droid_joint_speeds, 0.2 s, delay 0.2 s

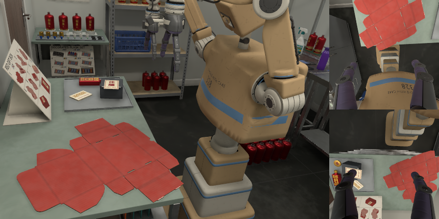R joints 160 29 -122 107 -84 56 64, 313 -265 328, 0 0 -100, 0 100 0, 126, tips 0 -74 146, 0 74 147. L joints 168 -10 -142 76 -22 88 -73, 340 67 404, 0 0 -100, 0 -100 0, 126, tips 0 75 146, 0 -74 147. Torso joints 458. Base. Camera 640 884 685, -31 -83 -47, -95 30 10

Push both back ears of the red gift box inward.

[-0.16, 0.00, -0.08, 0.05, 0.47, -0.26, 0.22, 0.08, 0.000, 0.060, 0.000, 0.000, -0.060, 0.000, -0.12, 0.12, 0.11, 0.27, -0.44, -0.38, 0.52, 0.08, 0.000, -0.060, 0.000, 0.000, 0.060, 0.000, 0.002, 0.000, 0.000, 0.00]
